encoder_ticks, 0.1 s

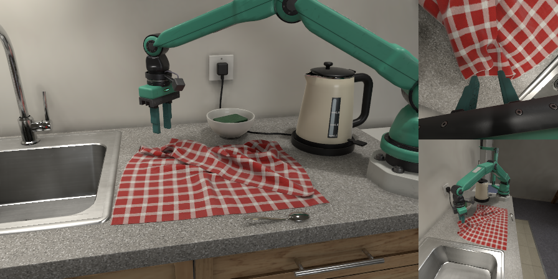R joints -18 55 56 69 18, 592 195 77, 0 0 -100, 0 100 0, 34. Camera -6 842 400, 52 -76 -38, -83 -56 -1
1841,2674,2684,2835,2255,34

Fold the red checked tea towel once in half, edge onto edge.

1839,2676,2698,2819,2336,34
